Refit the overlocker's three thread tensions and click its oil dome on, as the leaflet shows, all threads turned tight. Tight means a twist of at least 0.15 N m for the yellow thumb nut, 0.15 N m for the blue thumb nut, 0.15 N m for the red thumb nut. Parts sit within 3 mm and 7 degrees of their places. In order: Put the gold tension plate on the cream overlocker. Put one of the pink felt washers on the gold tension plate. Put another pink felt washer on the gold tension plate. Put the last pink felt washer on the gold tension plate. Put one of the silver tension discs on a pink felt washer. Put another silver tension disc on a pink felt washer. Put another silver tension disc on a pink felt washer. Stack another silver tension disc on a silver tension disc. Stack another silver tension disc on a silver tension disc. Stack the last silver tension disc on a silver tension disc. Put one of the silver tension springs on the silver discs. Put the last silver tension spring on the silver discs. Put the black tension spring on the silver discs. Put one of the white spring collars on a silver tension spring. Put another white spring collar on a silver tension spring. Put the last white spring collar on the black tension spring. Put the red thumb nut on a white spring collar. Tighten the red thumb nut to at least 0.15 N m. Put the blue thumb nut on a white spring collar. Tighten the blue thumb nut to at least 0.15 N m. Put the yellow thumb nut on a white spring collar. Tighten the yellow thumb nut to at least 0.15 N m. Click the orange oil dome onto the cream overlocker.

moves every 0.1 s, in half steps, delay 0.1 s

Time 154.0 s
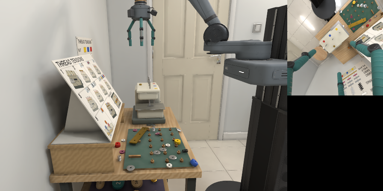C515 R497500510500600500503500400128e551428488

hold
R500494500
R500480500e500482500
R500464500e500464500
R500452500e500456500
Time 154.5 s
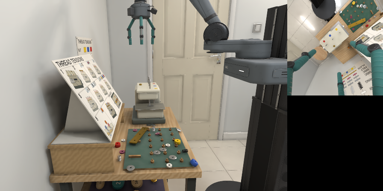C515 R497496510500600500503500400128e551424488

R500450500e500458500
R500454500e500458500
R500464500e500458500
R500478500e500464500
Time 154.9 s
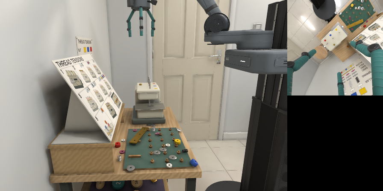C515 R497486510500600500503500400128e551415488

hold
hold
hold
hold
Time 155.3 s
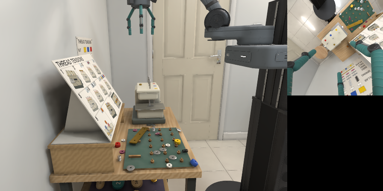C515 R497485510500600500503500400128e551413488

R500500500
R501518488500500500460
R499550466500498500460
R499574448500496500460
R498586438497496501460
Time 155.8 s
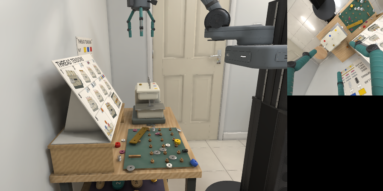C515 R497492506501600500504500400118e551412485

R499590437497496501460
R500590440499496502460
R498590438499494502462
R498590436497494501500
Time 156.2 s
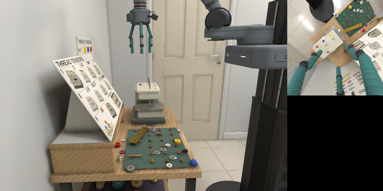C515 R496512493501600499507499400082e547413479

R499590437
R498590438499496502500
R498590436499494502500
R499588434497494501500
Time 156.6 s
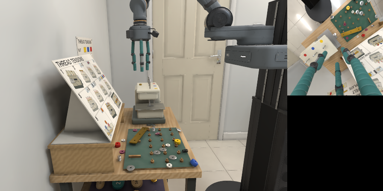C515 R496532479501600498511497401058e537419473

R499588434497496501500
R496588435499496502500
R497586433499494502500
R498586431
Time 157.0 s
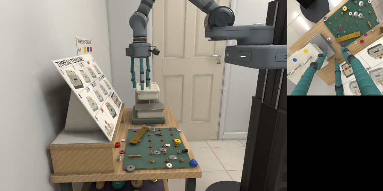C515 R496552465501600497514496401058e526429465

R498586431498496503500
R498586431496494502500
R497586433497494501500
R495582436499496502500
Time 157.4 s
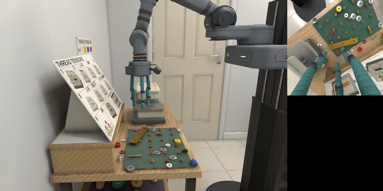C515 R496571450502600495518495402058e517444454

R495568446499496502500
R497550464
R497532483
R496518495
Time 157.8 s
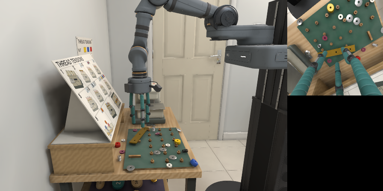C515 R496584440502600495520495402058e513455447

R498510499
R498506499
hold
hold
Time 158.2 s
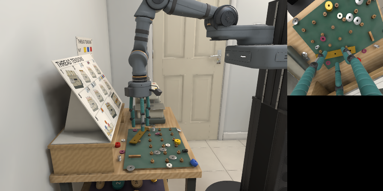C515 R496587440501600495520495402058e513456447

hold
hold
R500514500499498502500
R502530501
R501536503
